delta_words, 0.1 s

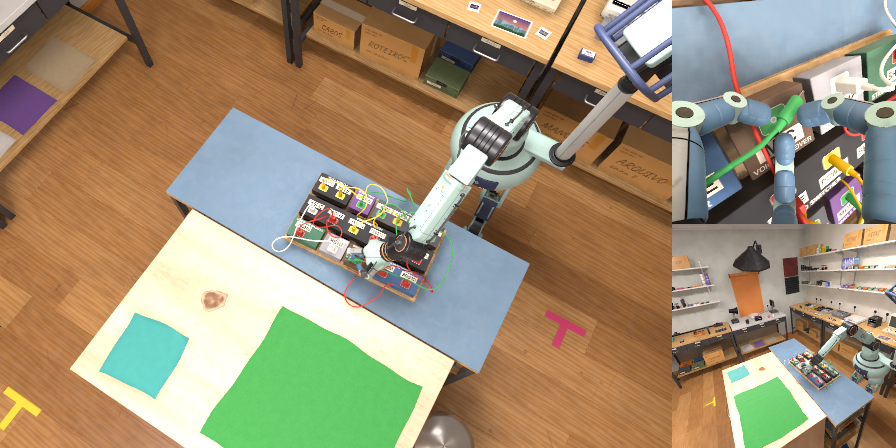R 94 1562 521, -56 82 11, -25 -30 92, 24, tips 0 -20 133, 17 10 132, -17 10 133. Base. Camera 1626, 2 92 38, 100 -2 0

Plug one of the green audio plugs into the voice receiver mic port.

R right 1 down 12 away 1 tipaway 0 close 1t500500500i500500500m499500500 B500500500
